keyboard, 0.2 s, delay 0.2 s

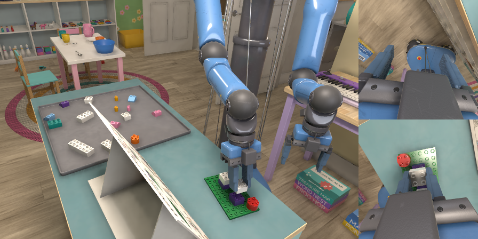R 188 518 510, 9 97 -24, -93 0 -36, 30. L 403 529 617, 0 100 0, -96 0 29, 94. Base. Camera 1394, 2 53 85, 100 -4 0

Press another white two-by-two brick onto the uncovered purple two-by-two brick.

R> f8 x30
